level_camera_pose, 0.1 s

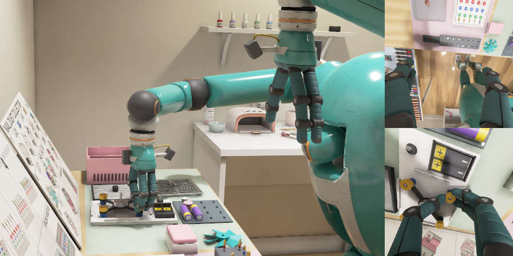R -106 440 1186, -2 100 1, 51 2 -86, 10, tips 0 -14 144, 12 13 146, -12 14 146. L 161 163 834, 0 100 0, -25 0 97, 126, tips 0 75 145, 12 -74 147, -12 -74 147. Base. Camera 481, 1 21 98, 100 -4 0
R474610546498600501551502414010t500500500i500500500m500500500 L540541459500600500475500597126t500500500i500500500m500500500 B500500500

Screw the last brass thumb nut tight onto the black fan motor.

R474610546499600501507501400000t500512495i500491496m500490496 L540541458
